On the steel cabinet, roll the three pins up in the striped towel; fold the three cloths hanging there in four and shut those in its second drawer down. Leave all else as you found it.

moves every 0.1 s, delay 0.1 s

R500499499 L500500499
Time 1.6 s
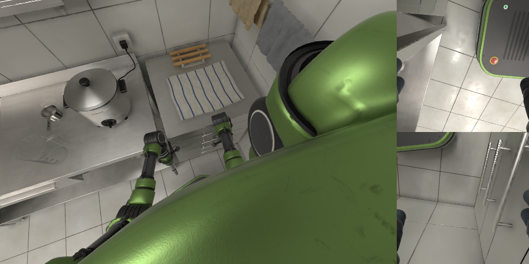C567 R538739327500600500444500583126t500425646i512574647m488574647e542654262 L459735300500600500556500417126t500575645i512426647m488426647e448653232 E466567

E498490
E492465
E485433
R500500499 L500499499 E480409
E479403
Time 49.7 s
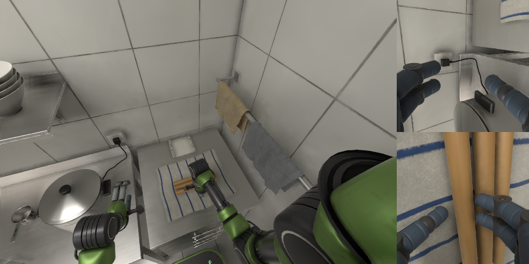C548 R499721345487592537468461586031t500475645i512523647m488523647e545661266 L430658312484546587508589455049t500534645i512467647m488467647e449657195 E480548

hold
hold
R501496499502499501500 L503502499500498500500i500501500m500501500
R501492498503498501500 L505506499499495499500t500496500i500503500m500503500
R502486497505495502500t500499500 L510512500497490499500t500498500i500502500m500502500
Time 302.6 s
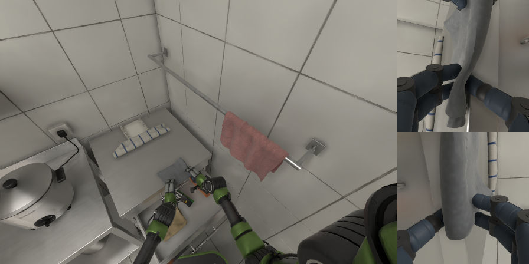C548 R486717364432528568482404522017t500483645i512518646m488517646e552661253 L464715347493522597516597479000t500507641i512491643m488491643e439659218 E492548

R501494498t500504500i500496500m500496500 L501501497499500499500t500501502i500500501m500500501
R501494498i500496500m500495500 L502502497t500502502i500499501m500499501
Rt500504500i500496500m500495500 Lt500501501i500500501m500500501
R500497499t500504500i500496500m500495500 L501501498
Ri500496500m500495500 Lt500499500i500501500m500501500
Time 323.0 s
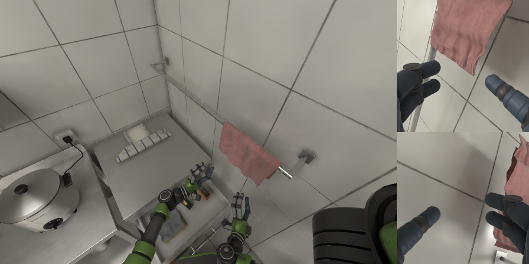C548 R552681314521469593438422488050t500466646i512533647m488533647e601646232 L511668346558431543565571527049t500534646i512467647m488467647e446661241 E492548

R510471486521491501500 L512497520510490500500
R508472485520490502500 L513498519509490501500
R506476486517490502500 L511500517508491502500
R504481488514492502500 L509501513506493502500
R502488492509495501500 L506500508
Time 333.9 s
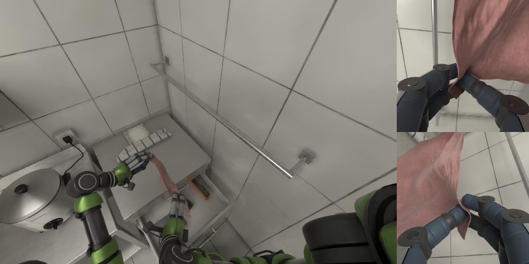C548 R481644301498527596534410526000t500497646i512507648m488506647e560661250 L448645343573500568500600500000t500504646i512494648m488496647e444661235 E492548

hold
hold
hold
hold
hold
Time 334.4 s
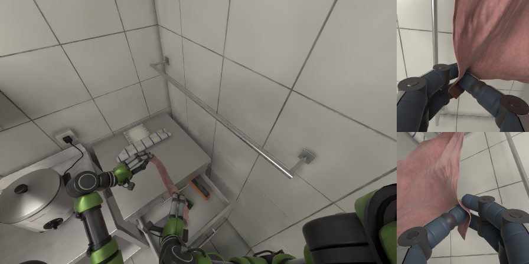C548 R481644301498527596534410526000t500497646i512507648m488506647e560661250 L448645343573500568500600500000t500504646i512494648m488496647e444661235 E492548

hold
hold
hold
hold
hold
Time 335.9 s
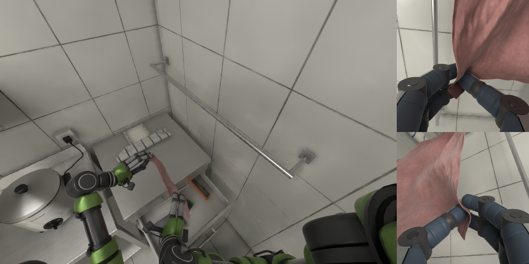C548 R481644301498527596534410526000t500497646i512507648m488506647e560661250 L448645343573500568500600500000t500504646i512494648m488496647e444661235 E492548

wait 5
R500499502 L500499502
R499499505499501501500 L499499505500499501500
R496498511497501503500 L496498512
R494497517496501504500 L494497517499498501500
R491496524495501506500 L491496525499497502500
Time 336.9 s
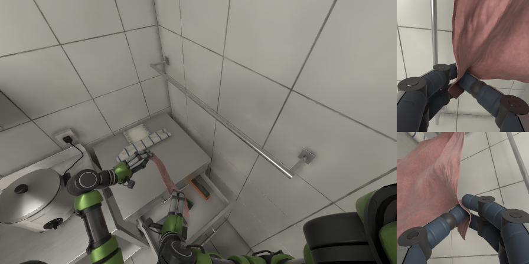C548 R480644304499530595536411528000t500497646i512507648m488505647e558661250 L447644346573501569499600500000t500504646i512494648m488496647e443661238 E492548

R489496530494501507500 L489496530498496502500
R488495535493501508500 L488495535498496503500
R488495537492501509500 L487496537498495503500
R487494538492501509500 L487495538499495503500
R487494538492501509500 L486495538499495503500
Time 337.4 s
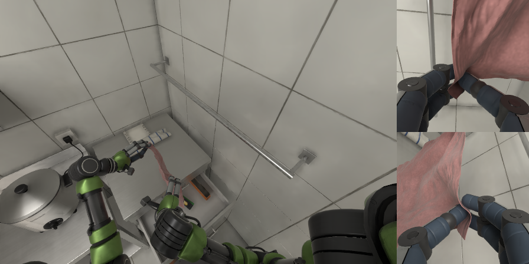C548 R475643319496540592547420537000t500497646i512508648m488505647e549661251 L441643361568505573496600497000t500504646i512495648m488496647e438659249 E492548

R486495537493502508500 L485495537498496503500
R485496535493502507500 L484496535498496503500
R482497533494503505500 L482497533498496503500
R480498530494504503500 L480498530498496503500
R477499527495504500500 L477499527498497503500
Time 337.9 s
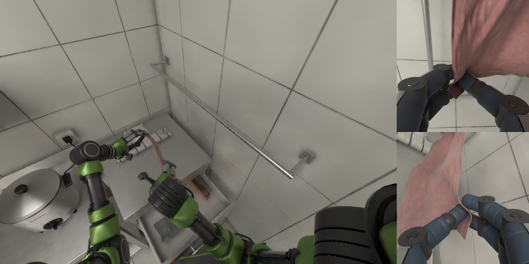C548 R467642333497548588554427542000t500497646i512508648m488505647e537659259 L434642375564510576492600494000t500504646i512495648m488496647e432656261 E492548

R475500524496505498500 L475500525498497504500
R474501522497505497500 L474501523498498504500
R474501520497505496500 L475501521497498504500
R477501518498504497500 L477501518
R481501515498504497500 L481501515498498503500
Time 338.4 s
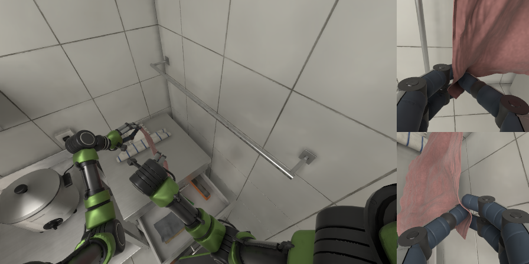C548 R457643341505552585553426542000t500497646i512508648m488505647e524654267 L424643384562515577488599491000t500504646i512495648m488496647e427651271 E492548

R486500511 L486500511
R491500507499502499500 L491499508
hold
hold
R500499499
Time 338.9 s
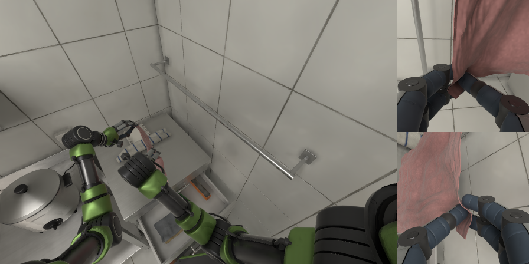C548 R454643344508553585553426541000t500497646i512508648m488505647e519652269 L420643387561516578487599490000t500504646i512495648m488496647e425649274 E492548

L501499499
R501499499
hold
hold
hold
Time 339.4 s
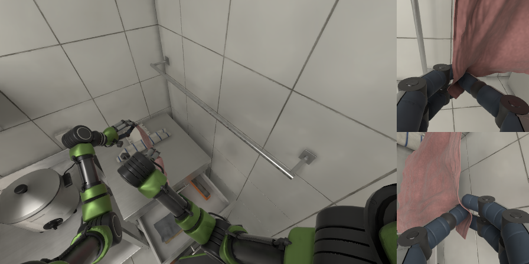C548 R454643344508553585553426541000t500497646i512508648m488505647e519652270 L420643387561516578487599490000t500504646i512495648m488496647e425649274 E492548

hold
R502499499 L502498499
hold
R502499499
L502499499
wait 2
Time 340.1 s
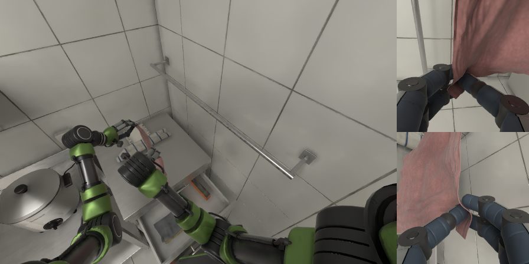C548 R454643344508553585553426541000t500497646i512508648m488505647e519652270 L420643387561516578487599490000t500504646i512495648m488496647e425649274 E492548

hold
hold
hold
R502502498 L502501499499500501500
R502505498 L502504499
R503510498500501500500 L503510499498501502500
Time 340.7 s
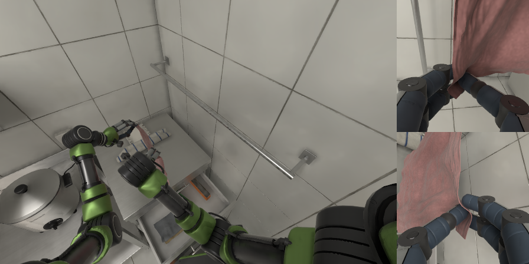C548 R454643344508553585553426541000t500497646i512508648m488505647e520652269 L420643387561517578486598489000t500504646i512495648m488496647e425649274 E492548

R504515499499501499500 L504515499498501503500
R507520500 L507520500497501504500
R510524502499501500500 L510523503496501506500
R515526506 L514525507494501507500
R519527510499501501500 L519525511493502508500
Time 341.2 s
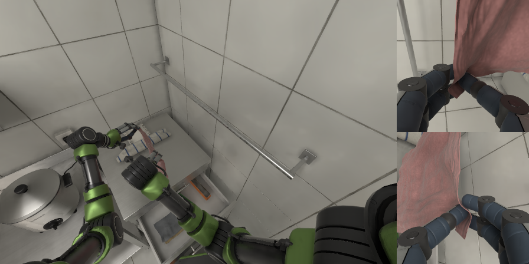C548 R456651345509554584553426541000t500497646i512508648m488505647e524654268 L422651388561523576481597486000t500504646i512495648m488496647e427650274 E492548

R523527514 L523525514493502508500
R525526517498501501500 L525525517493502509500
R526526518 L526525518493501509500
R526526518 L526524518493501509500
R526527518499500501500 L526524518493501508500
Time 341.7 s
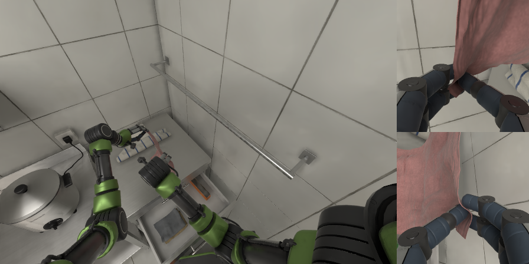C548 R465663352510555583554427542000t500497646i512508648m488505647e532657266 L432663395559539571469592476000t500503645i512494648m488496647e430647280 E492548

R526526518498500501500 L526525518493501508500
R526527518498501501500 L526526518494501507500
R525527517 L526526518494501507500
R525528517499501501500 L526526517495501506500
R525528517499501501500 L526526517495500506500
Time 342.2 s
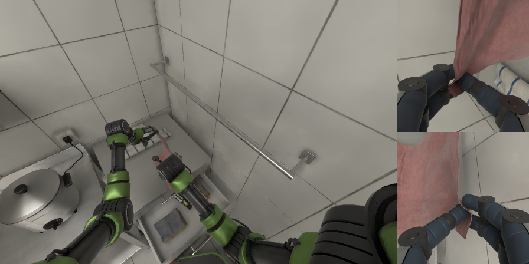C548 R474673359510557581555429543000t500497646i512508648m488505647e538658265 L440673402556549567461587469000t500503645i512494648m488496647e434644287 E492548

R525527517498501501500 L525527517495500506500
R524527517 L525526517495500506500
R522526515498501501500 L523524516496500506500
R520522514 L520521513496501505500
R516517510 L516516510
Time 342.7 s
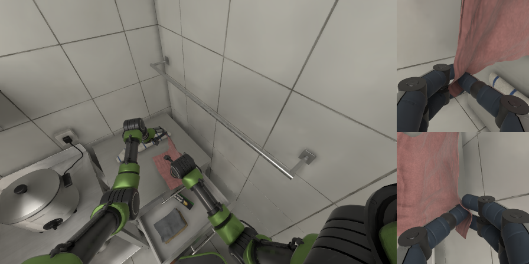C548 R483684366510559580557431544000t500497646i512508648m488505647e542659264 L450684409552558563454581464000t500503645i512494648m488496647e439638295 E492548

R512512507 L511511506498500503500
R506507503 L507506503
R503503501
hold
hold
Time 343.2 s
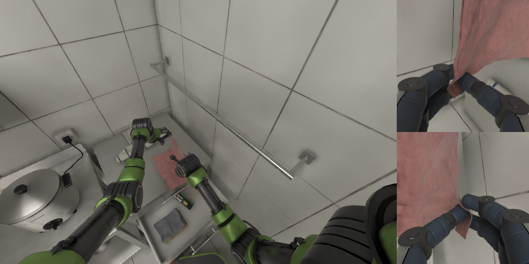C548 R487688368510560580557431544000t500497646i512508648m488505647e543659264 L453688411550561561451579462000t500503645i512494648m488496647e440636297 E492548

hold
hold
R500499499500501500500
R499499499 L499499499
hold
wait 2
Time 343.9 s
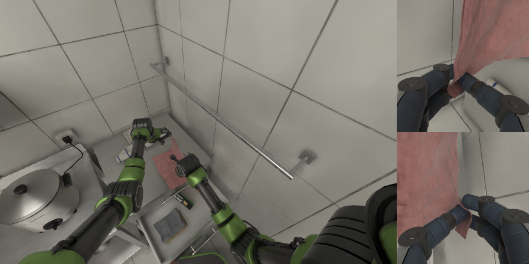C548 R486688368511560579557431544000t500497646i512508648m488505647e542659264 L453688412550561561451579462000t500503645i512494648m488496647e440636297 E492548

hold
R502502500 L502501501
R504505501 L505504503499500501500
R506510503 L508509505499500502500
R507513504499500501500 L510513507498499503500
R508515505 L511515508498499504500
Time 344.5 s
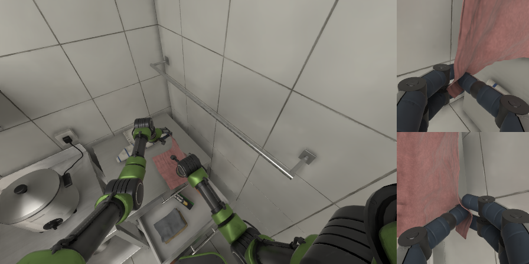C548 R488691370511560579558431544000t500497646i512508648m488505647e543659264 L455691414549563561450577461000t500503645i512494648m488496647e441633300 E492548

R507516504 L511515508498499504500
R502517500 L504516503
R495517495 L496516498
R487517489 L488517491
R482517485 L483516487
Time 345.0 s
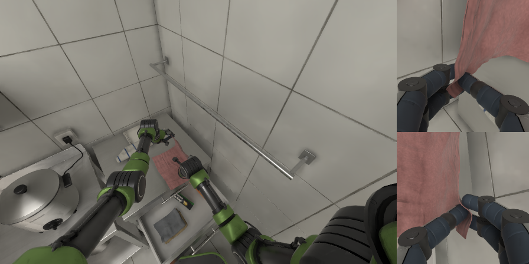C548 R487698369510561579558432545000t500497646i512508648m488505647e543659263 L455697415547565560448575459000t500503645i512494648m488496647e442630303 E492548

R479517483501500499500 L479517484
R479517482 L478517484501500500500
R479517483 L479517485501500499500
R479518483 L479517485
R479518483 L479518485
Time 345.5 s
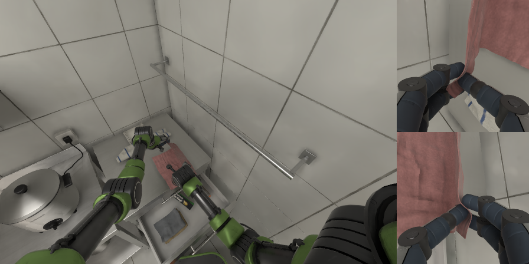C548 R479705363511560579557431544000t500497646i512508648m488505647e542659263 L447705409547564560448576460000t500503645i512494648m488496647e438634299 E492548

R479518483501499499500 L479518485501500500500
R480518483 L480519485
R480518483 L481518485501500499500
R482518485 L482517487
R484517487500500500500 L485517488
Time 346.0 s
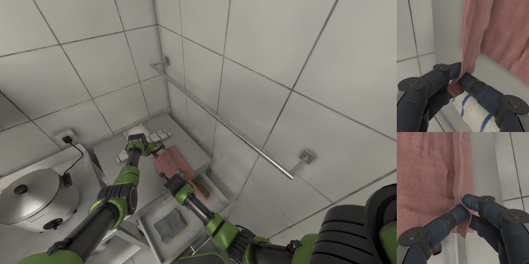C548 R471712357511559580556430544000t500497646i512508648m488505647e539659263 L439712404548563561449576461000t500503645i512494648m488496647e435637295 E492548

R487517489 L488516490
R489516490501500499500 L490515491
R491516490 L491515492
R491515491 L492514492
R493513492 L493512493
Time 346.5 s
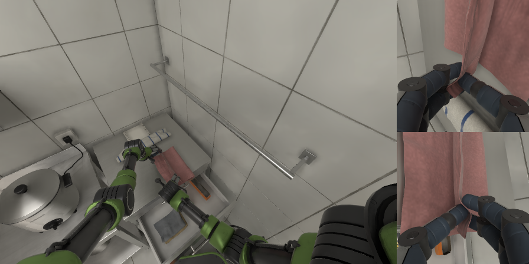C548 R466719353512558581555429543000t500497646i512508648m488505647e536658263 L435719400548563561449577461000t500503645i512494648m488496647e433637294 E492548

R494510493 L494509494
R497506495
hold
hold
hold
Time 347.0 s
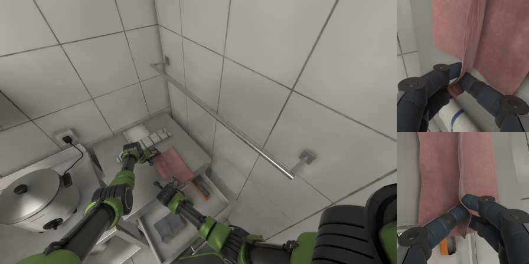C548 R464722352512558581555429543000t500497646i512508648m488505647e535658264 L433722399548563561449577461000t500503645i512494648m488496647e432637295 E492548

L501499499
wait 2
R500500497 L499499498
R499501495 L497500496501499501500
R498501494 L495500494
R498501494 L495500494t500484491i500515492
R500499495t500509494i500490495m500493496 L496499496501499500500t500491494i500509494m500507495
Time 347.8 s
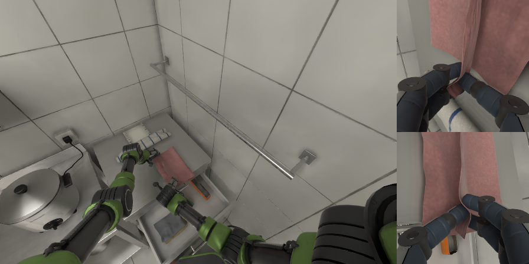C548 R463723351512558581555429543000t500497646i512508648m488505647e535658263 L432722398547563562449577461000t500503645i512494648m488496647e432639293 E492548

Rt500495498i500501497m500504498 L499498498t500505498i500497497m500495498
R503497499t500485500i500509499m500512500 L501497500t500515501i500489499m500487500
Rt500484500i500511499m500513500 L502496501t500517502i500487500m500486501
R503496501t500487501m500511501 L503496500t500514502m500488501
R503496501t500494500i500505500m500505500 L503496499t500505500i500495500m500495500
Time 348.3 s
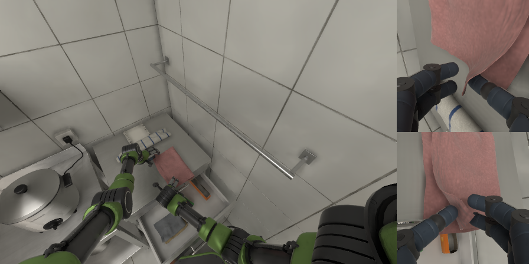C548 R464722350512558580555429543018t500482645i512517647m488517647e535658263 L431722398547563562449577461018t500519646i512483647m488483647e432639292 E492548

R502496500t500499500i500501500 L502496499
R500496498 L500496498
R495496494 L495495494
R491496489500500501500 L490496490
R487495486499500501500 L486496487
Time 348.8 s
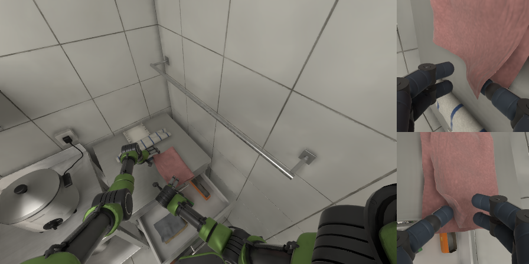C548 R463721349512558580555429543020t500481645i512518647m488518646e535658263 L430720397547563562449577461021t500519645i512482646m488482647e431641290 E492548

R485495484 L483496485
R485494483499500502500 L483494484
R488493483499500502500 L483493483500499501500
R494488483499499503500 L485488480501497502500
R501483483498499504500 L487483476502495504500
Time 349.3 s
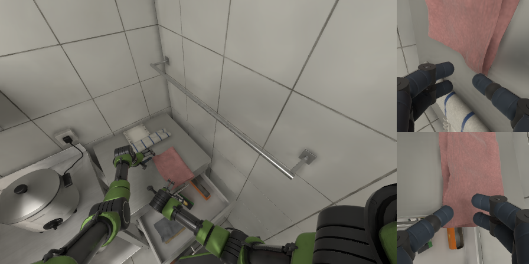C548 R458718343510560580557431544020t500481645i512518647m488518646e535658261 L423718391546563563449576460021t500519645i512482646m488482647e431646283 E492548

R507477483498499505500 L489477472503494505500
R510475483498499505500 L490475470504493506500
R510477485499499504500 L492477473504494505500
R508482489499499503500 L494482479503495504500
R505488493500499502500 L496488487
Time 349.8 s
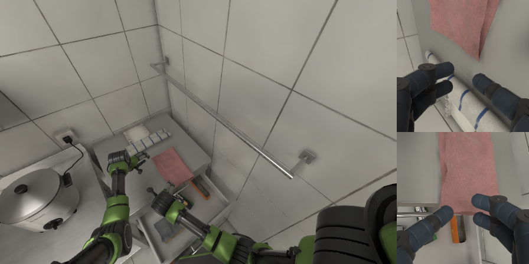C548 R460710337505562578560435547020t500481645i512518647m488518646e541660257 L419710381536563569447575459021t500519645i512482646m488482647e434654268 E492548

hold
hold
hold
hold
hold
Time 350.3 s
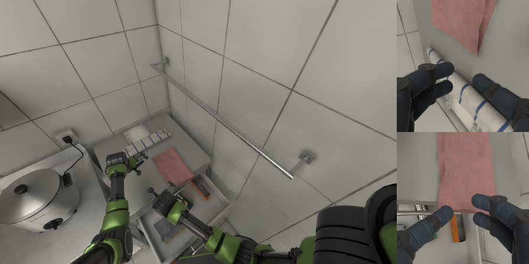C548 R461709337504562578561436547020t500481645i512518647m488518646e543660256 L418709380535563570447574459021t500519645i512482646m488482647e435655266 E492548

hold
R504500500500499497500t500495500i500505500m500504500 L502499495500498497500t500505500i500495500m500495500
R508501502501497493500t500487500i500513500m500513500 L503500492499496494500t500513500i500487500m500487500
R514503504502495488500t500479500i500521500m500521500 L505500486499494489500t500521500i500479500m500479500
R518503504503494484500t500482500i500518500m500518500 L508500482499492485500i500482500m500482500
R520503505504493481500 L509499479499491483500t500511500
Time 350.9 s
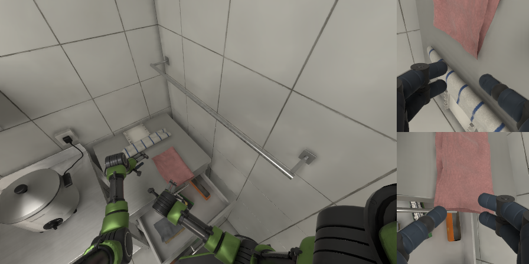C548 R463709337507561579553431548049t500466646i512532647m488532647e543660256 L419709377536561571455578456050t500534646i512468647m488468647e435656263 E492548

R521503505504492479500 L511497478499491481500
R521503505503491479500 L513496478499491481500
R521502505502491479500 L514495479499491480500
R521501505502491479500m500501500 L516494479499491480500
R520501505501491479500 L517493479499491480500
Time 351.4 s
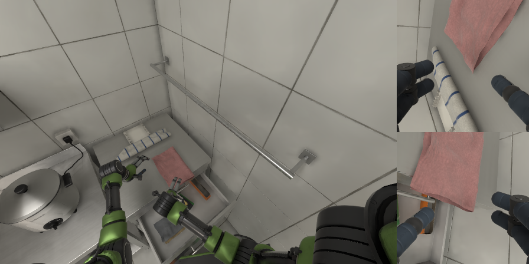C548 R472710340514553584523416550064t500459645i512540647m488540647e542660257 L424707368542551576485586451064t500541646i512460646m488460647e436658255 E492548

R519502505501490480500 L517492478500491480500
R518502505500490480500 L518492478500491480500
R517502504499489480500 L519492477499491481500
R515502504498488481500 L520493476498490481500
R513503504497487482500 L519495475497490482500
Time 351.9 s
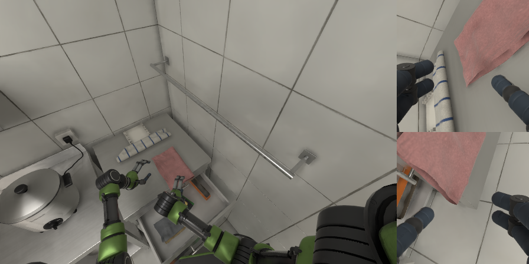C548 R478711343515549586494414551064t500459645i512540647m488540647e542660258 L430705361543541580512586450064t500541646i512460646m488460647e440660245 E492548

R511504504496486483500 L519498474496490483500
R507505505495485485500 L517502471495490485500
R504506505494483487500 L517507469493490487500
R502509505493482491500 L517515467492489491500
R503514506492481494500 L518521466491489495500
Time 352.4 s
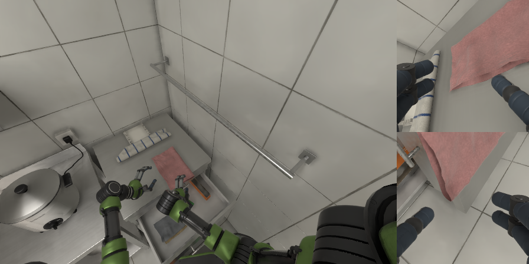C548 R481713345508552585466421551064t500459645i512540647m488540647e542660258 L437705350540538584538577448064t500541646i512460646m488460647e445661233 E492548

R508520507492480500500 L522525468493490500500
R512524508492481505500 L526525471495491504500
R517525508494482511500 L529523475499493507500
R520523507496484515500 L530520477502494510500
R523518506498486518500 L530515480505495512500
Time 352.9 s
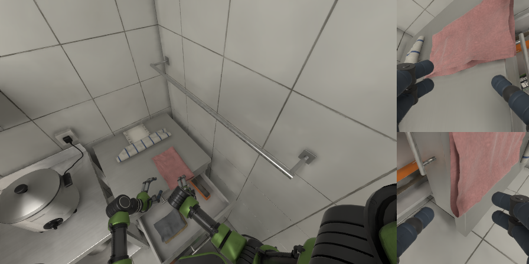C548 R484722348485560578455425549064t500459645i512540647m488540647e549661255 L446715339528545585543573448064t500541646i512460646m488460647e449659219 E492548

R523513507501488519500 L529509483508496513500
R521504509504489519500 L528503488510497512500
R518498511506490519500 L528499493511497511500
R514496513507489517500 L527502499510496510500
R510499515506488514500 L527509505508495509500
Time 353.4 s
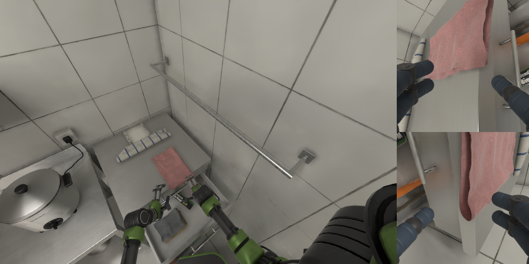C548 R491726352457551575468414540064t500459645i512540647m488540647e555661247 L457718334515538591532585459064t500541646i512460646m488460647e444657208 E492548

R506507516505487511500 L526521511505493507500
R503514516502488509500 L525529516502493506500
R500517514500491506500 L521530518500493505500
R497515512499493504500 L517525518499494504500
L511516513
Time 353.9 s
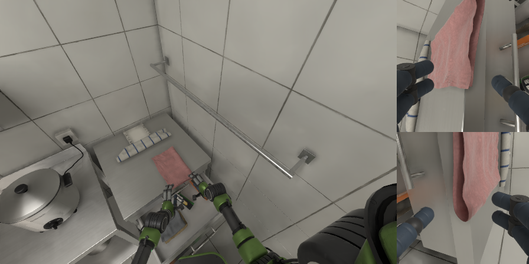C548 R493729358439541568475409532064t500459645i512540647m488540647e553661251 L466727340503535594527590466064t500541646i512460646m488460647e440659217 E492548

hold
R499500500
hold
hold
hold
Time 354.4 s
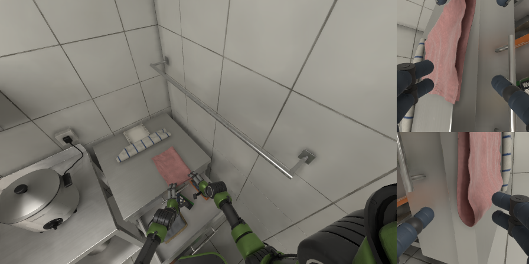C548 R492731359437540566475409532064t500459645i512540647m488540647e552661253 L468730342501535594527590466064t500541646i512460646m488460647e440660220 E492548

hold
hold
L500500499
L500500499
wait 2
R498500502 L497500503
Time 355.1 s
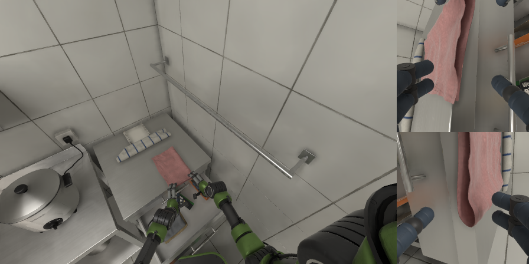C548 R492731359437540566475409532064t500459645i512540647m488540647e552661253 L468730342501536593527590466064t500541646i512460646m488460647e440660221 E492548

R495501506 L494501507
R490501512 L490502512
R487502516 L487503516
R488504515 L488505516
R490508512 L490508513
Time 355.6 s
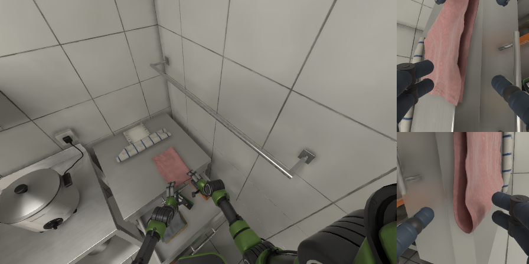C548 R488732364437540566475409532064t500459645i512540647m488540647e550660259 L464732347501536593527590466064t500541646i512460646m488460647e442660224 E492548

R494511507 L493512508
R496513504 L496513504
R499512501 L498512501
R500509499 L501509498
R501505498 L503504496
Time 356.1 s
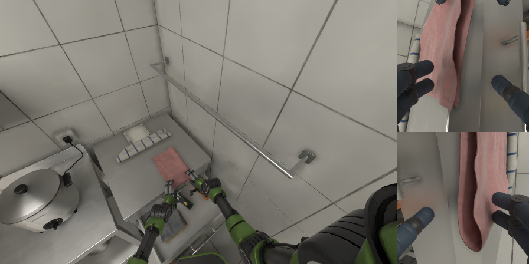C548 R486736366437540566475409532064t500459645i512540647m488540647e548660263 L463736349501536593527590466064t500541646i512460646m488460647e443661228 E492548

R503502496 L505502493
R504500495 L507500491
R504499494 L507499490
R503499495 L506499490
R502499496 L505500492
